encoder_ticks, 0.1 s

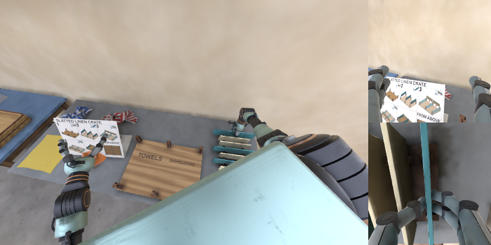R joints 12 38 45 41 -66 5, 389 -589 79, 0 0 -100, 83 -56 0, 2, tips 0 -10 144, 12 8 146, -12 8 146. L joints -25 15 128 1 -15 92, 510 249 434, 99 -11 -5, -11 -98 -17, 126, tips 0 75 145, 12 -74 147, -12 -74 147. Torso joints 931. Base. Head -25 55. Camera 117 -31 903, 52 -24 -82, -42 -91 0
2186,2482,2556,2514,1293,2107,2,0,-10,144,12,8,146,-12,8,146,1759,2215,3509,2063,1878,3098,126,0,75,145,12,-74,147,-12,-74,147,931,0,0,2048,1763,2673

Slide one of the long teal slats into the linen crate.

2144,2513,2643,2547,1251,2143,0,0,16,128,12,-13,134,-12,-13,134,1759,2215,3510,2063,1879,3099,126,0,75,145,12,-74,147,-12,-74,147,932,0,0,2048,1765,2673
